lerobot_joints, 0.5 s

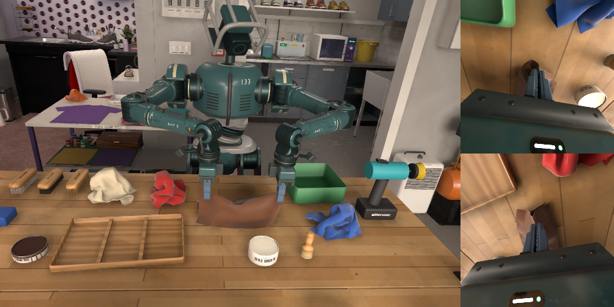R joints 89 19 -89 77 88 -90 -32, 525 -70 74, 0 0 -100, -100 0 0, 2. L joints 88 33 -89 85 88 -90 -39, 520 159 69, -1 0 -100, 100 -1 -1, 3. Torso joints 393. Base. Camera 1350 -55 604, -90 5 -43, 3 100 6
{"right_j1.pos": 88.5, "right_j2.pos": 19.3, "right_j3.pos": -88.9, "right_j4.pos": 77.4, "right_j5.pos": 88.4, "right_j6.pos": -90.5, "right_j7.pos": -31.8, "right_grip.pos": 2, "left_j1.pos": 87.8, "left_j2.pos": 33.1, "left_j3.pos": -88.7, "left_j4.pos": 85.0, "left_j5.pos": 88.4, "left_j6.pos": -90.2, "left_j7.pos": -38.7, "left_grip.pos": 3, "t1.pos": 393.2, "forward.pos": 0.0, "left.pos": 0.0, "turn_left.pos": 0.0}

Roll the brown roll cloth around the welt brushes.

{"right_j1.pos": 88.3, "right_j2.pos": 18.4, "right_j3.pos": -89.0, "right_j4.pos": 75.7, "right_j5.pos": 88.0, "right_j6.pos": -90.2, "right_j7.pos": -36.6, "right_grip.pos": 0, "left_j1.pos": 87.2, "left_j2.pos": 32.2, "left_j3.pos": -88.8, "left_j4.pos": 83.2, "left_j5.pos": 88.0, "left_j6.pos": -89.7, "left_j7.pos": -39.6, "left_grip.pos": 0, "t1.pos": 393.3, "forward.pos": 0.0, "left.pos": -0.2, "turn_left.pos": 0.0}
